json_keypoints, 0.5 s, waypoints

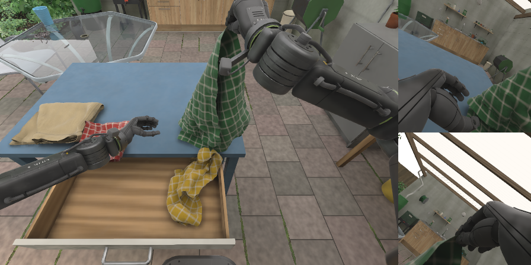R 572 -72 1216, 83 18 -53, 51 12 85, 0, tips 13 39 105, 18 44 106, 4 38 105, -10 39 103, -23 40 92. L 529 149 916, 25 -90 -35, -96 -27 0, 36, tips 12 -15 104, 18 -64 105, 4 -63 105, -11 -64 103, -23 -66 92. Base. Head 0 50. Camera 131 1 1363, 64 0 -77, 0 -100 0
{"right": {"points": [472.4, -93.3, 1279.5, 567.0, -73.2, 1207.7, 577.3, -70.8, 1224.7], "thumb": [12.7, 38.6, 104.8], "index": [18.1, 44.2, 106.1], "middle": [3.7, 38.1, 105.2], "ring": [-10.5, 38.6, 102.6], "little": [-22.9, 40.1, 92.0]}, "left": {"points": [498.7, 257.0, 958.4, 502.4, 141.4, 915.9, 556.0, 156.6, 915.8], "thumb": [12.3, -15.2, 104.3], "index": [17.6, -63.7, 105.3], "middle": [3.7, -63.3, 105.2], "ring": [-10.6, -64.1, 102.6], "little": [-23.1, -65.6, 91.9]}, "base": [0.0, 0.0, 0.000], "head": [0.000, 0.871]}

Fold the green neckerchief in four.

{"right": {"points": [473.0, -95.7, 1279.2, 567.5, -75.6, 1207.4, 577.8, -73.3, 1224.3], "thumb": [14.6, 55.1, 97.7], "index": [16.5, 31.6, 101.0], "middle": [4.1, 34.2, 103.5], "little": [-22.8, 40.1, 92.0]}, "left": {"points": [498.7, 257.1, 958.5, 502.3, 141.5, 915.9, 556.1, 156.8, 915.9], "thumb": [12.4, -15.0, 104.3], "index": [17.6, -63.8, 105.3], "middle": [3.7, -63.4, 105.1], "ring": [-10.6, -64.2, 102.6], "little": [-23.1, -65.8, 91.9]}, "head": [-0.003, 0.871]}
